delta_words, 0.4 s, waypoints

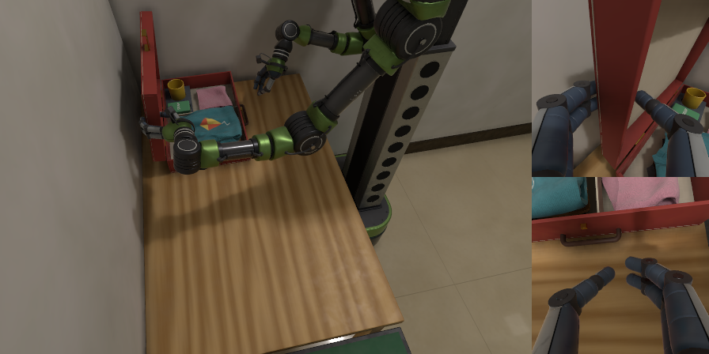R -17 958 1139, -52 85 -11, -21 1 98, 12, tips 0 -15 146, 12 14 147, -12 14 147. L -342 800 811, -81 17 57, 59 9 81, 34, tips 0 26 146, 12 -25 147, -12 -26 148. Base. Camera 1050, 1 80 60, 100 -1 0

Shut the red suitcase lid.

R right 0 close 1t500500500i500500500m500500499 L right 30 up 17 away 7 tipnear 2 cw 1 tipleft 8 close 3t500499500i500500500m500502499 B500500500
